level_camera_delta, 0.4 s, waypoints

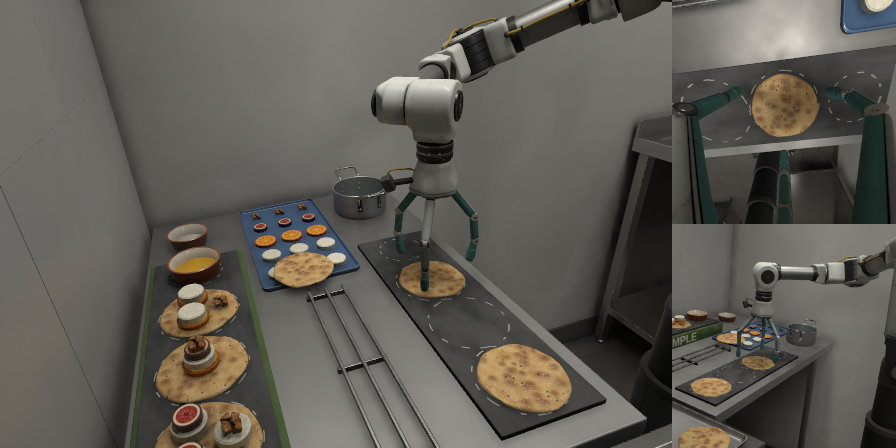R 147 449 704, 0 100 0, 33 0 94, 137, tips 0 -75 199, 64 38 200, -65 38 200. Base. Camera 499, -3 45 89, 100 7 0

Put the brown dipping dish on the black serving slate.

R501499499500500500499t500501500i501501500m500500500 B511494500
